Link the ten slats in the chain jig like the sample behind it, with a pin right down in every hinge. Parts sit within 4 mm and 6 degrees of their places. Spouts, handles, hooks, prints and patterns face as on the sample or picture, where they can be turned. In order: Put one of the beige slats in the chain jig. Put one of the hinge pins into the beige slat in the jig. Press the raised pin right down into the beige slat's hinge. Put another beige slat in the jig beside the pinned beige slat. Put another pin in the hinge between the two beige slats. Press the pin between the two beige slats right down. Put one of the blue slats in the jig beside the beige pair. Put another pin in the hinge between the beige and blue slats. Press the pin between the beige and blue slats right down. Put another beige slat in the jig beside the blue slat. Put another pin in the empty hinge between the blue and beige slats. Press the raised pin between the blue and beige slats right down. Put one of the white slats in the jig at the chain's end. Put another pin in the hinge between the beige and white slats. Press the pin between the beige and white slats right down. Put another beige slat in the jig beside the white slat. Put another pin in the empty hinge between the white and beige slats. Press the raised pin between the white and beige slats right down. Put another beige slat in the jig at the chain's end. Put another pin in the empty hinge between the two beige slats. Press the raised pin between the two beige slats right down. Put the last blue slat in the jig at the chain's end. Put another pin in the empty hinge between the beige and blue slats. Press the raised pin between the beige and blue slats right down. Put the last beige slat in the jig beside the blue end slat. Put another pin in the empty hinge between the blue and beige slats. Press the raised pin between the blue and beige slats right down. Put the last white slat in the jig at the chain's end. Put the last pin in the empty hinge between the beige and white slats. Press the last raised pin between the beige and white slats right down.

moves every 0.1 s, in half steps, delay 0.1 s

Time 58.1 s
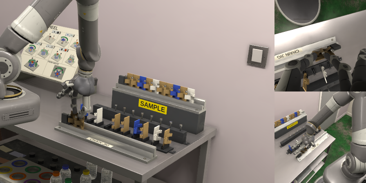C518 R451669708487598516440479577023t500478676i530623659m500524682r470623659e451524635

R502476562496486498500m500496496
R505494592496480498500m500496496
R506498608499478499500
R503500610500476497500
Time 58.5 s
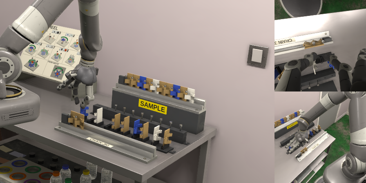C518 R451665726486598512430482569018t500478676i530623658m500519678r470623659e455529646

R503502608499476496500
R504510593499480496500
R503522572500486497500
R502536540501492499500
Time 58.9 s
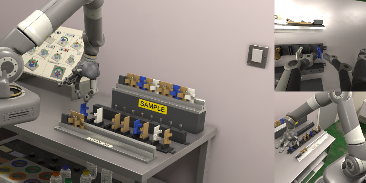C518 R452668746487599509420484557018t500478676i530623658m500519678r470623659e458540661

R501544516
R501534504
R501520499501500499500
hold
